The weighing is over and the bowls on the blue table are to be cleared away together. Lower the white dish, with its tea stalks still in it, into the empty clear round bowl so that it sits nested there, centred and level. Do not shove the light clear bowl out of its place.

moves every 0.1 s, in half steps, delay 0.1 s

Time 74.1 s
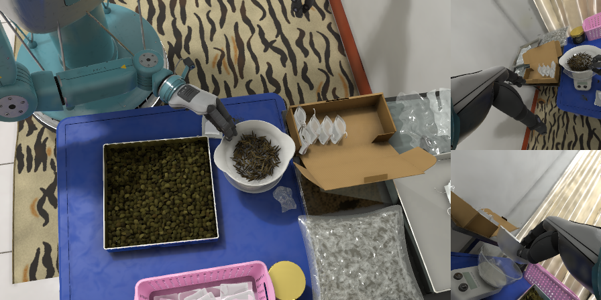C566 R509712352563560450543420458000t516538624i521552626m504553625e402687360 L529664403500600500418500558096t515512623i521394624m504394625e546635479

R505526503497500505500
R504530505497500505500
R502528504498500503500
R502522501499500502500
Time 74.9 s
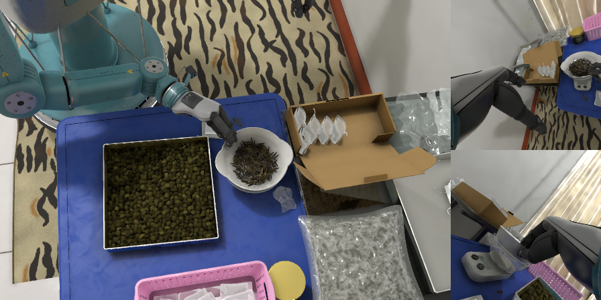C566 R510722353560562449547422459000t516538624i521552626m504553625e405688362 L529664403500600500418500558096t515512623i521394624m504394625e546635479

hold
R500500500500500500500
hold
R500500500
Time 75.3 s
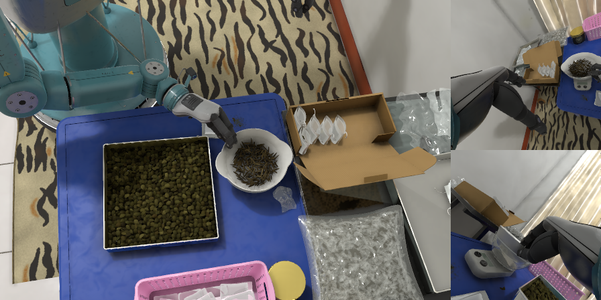C566 R510723353560562449547422459000t516538624i521552626m504553625e406688362 L529664403500600500418500558096t515512623i521394624m504394625e546635479

hold
hold
Rt501510497i500492497m500497499
Rt500502499i500498499m500499499
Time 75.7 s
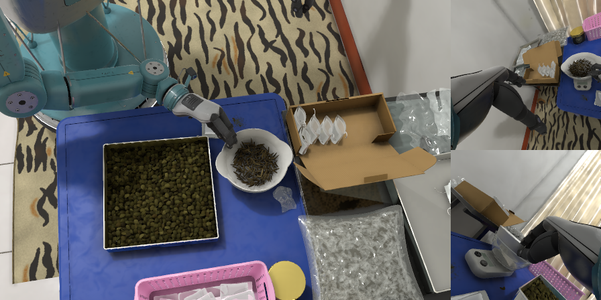C566 R510723353560562449547422459000t516538624i521552626m504553625e406688362 L529664403500600500418500558096t515512623i521394624m504394625e546635479

Rt500499500i500501500m500501500
Rt500498500i499501500m500501500
Rt500498500i499501500m500502500
Rt501497500i500502499m500502499
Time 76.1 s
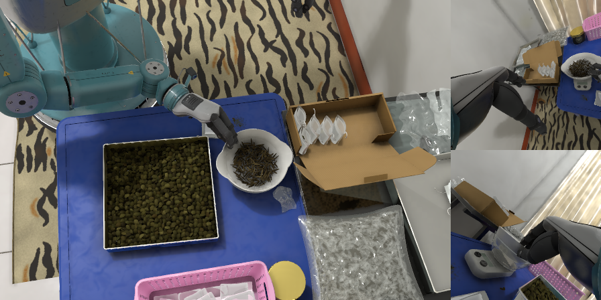C566 R510723353560562449547422459003t515537624i521555626m504555626e406688362 L529664403500600500418500558096t515512623i521394624m504394625e546635479

Rt500493500i500511500m500507499
Rt500491501i500511499
Rt500494501i500506500
Rt500499501m500502501
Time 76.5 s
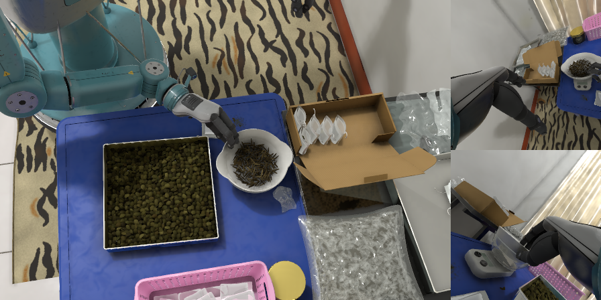C566 R510723353560562449547422459015t515531624i521563626m504561625e406688362 L529664403500600500418500558096t515512623i521394624m504394625e546635479

Rt500502500
R501498498
hold
R504496498
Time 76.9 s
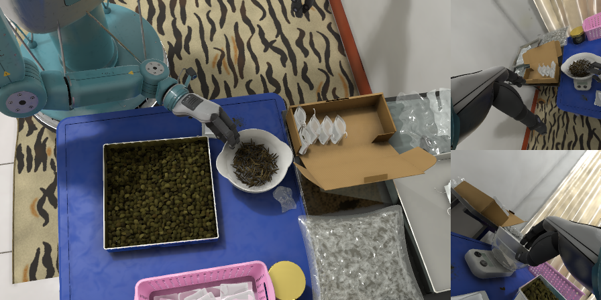C566 R510723353560562449547421459017t515530624i521563626m504563626e406688362 L529664403500600500418500558096t515512623i521394624m504394625e546635479

Re504498490
R503496499
R498498499
R496494502
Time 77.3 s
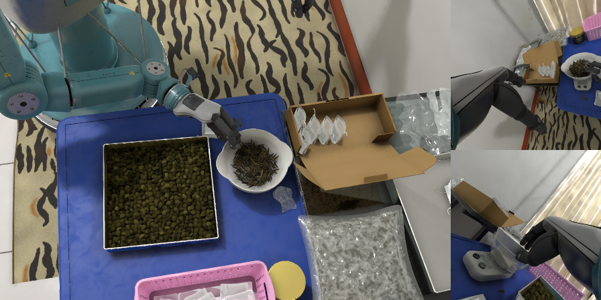C566 R511723353560562449547421459017t515531624i521563626m504563626e406688361 L529665403500600500418500558096t515512623i521394624m504394625e546635478

R491492506
R488488512
R482482515
R475472522
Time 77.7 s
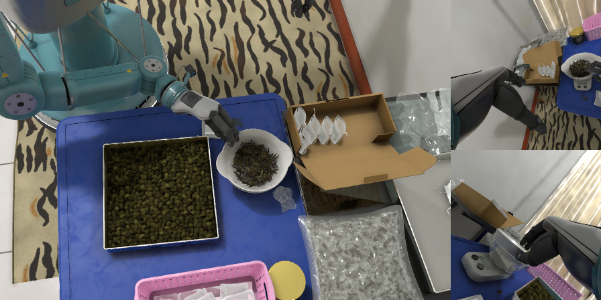C566 R509721354560562449547422459017t515531624i521563626m504563626e405688361 L529664403500600500418500558096t515512623i521394624m504394625e546635478

R465464530
R457454539
R449446544
R446442546
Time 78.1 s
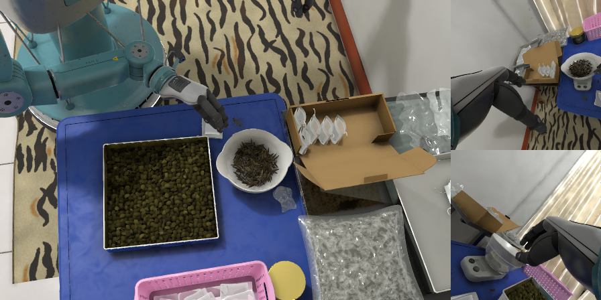C566 R502713360560562449547422459017t515531624i521563626m504563626e397688362 L529664403500600500418500558096t515512623i521394624m504394625e546635478

R449444544
R459454536
R473468525
R485484512e493498500
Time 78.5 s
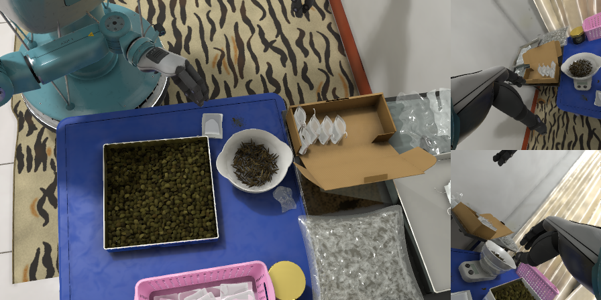C566 R492702369560562450547422459017t515531624i521563626m504563626e388687366 L529664403500600500418500558096t515512623i521394624m504394625e546635478

hold
hold
hold
hold
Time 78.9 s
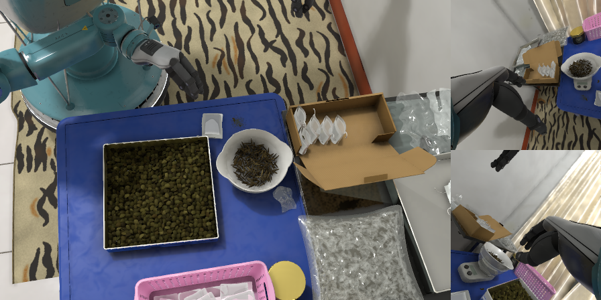C566 R490700370560562449547422459017t515531624i521563626m504563626e387687366 L529664403500600500418500558096t515512623i521394624m504394625e546635479

hold
hold
hold
hold
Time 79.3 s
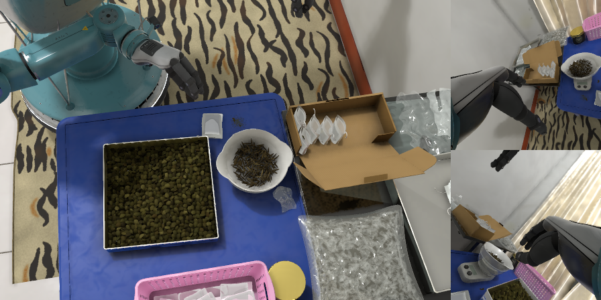C566 R490700370560562449547421459017t515531624i521563626m504563626e387687366 L529664403500600500418500558096t515512623i521394624m504394625e546635479

hold
hold
hold
hold
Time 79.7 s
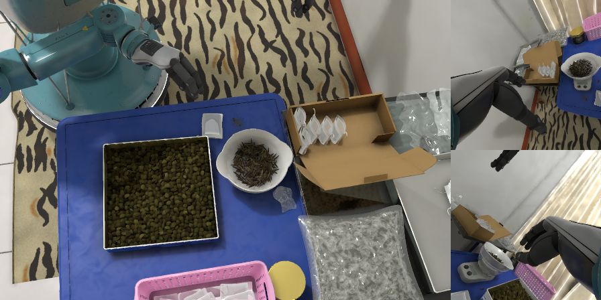C566 R490700370560562449547421459017t515531624i521563626m504563626e387687366 L529664403500600500418500558096t515512623i521394624m504394625e546635479

hold
hold
hold
hold
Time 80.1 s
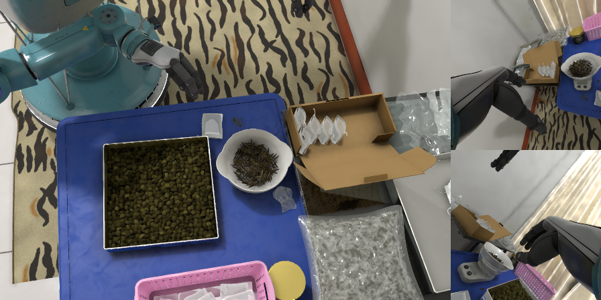C566 R490700370560562449547421459017t515531624i521563626m504563626e387687366 L529664403500600500418500558096t515512623i521394624m504394625e546635479

hold
hold
hold
hold
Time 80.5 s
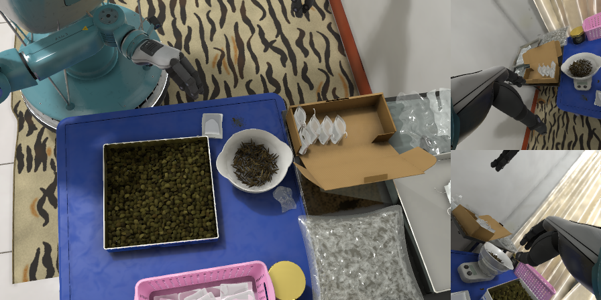C566 R490700370560562449547421459017t515531624i521563626m504563626e387687366 L529664403500600500418500558096t515512623i521394624m504394625e546635479

done
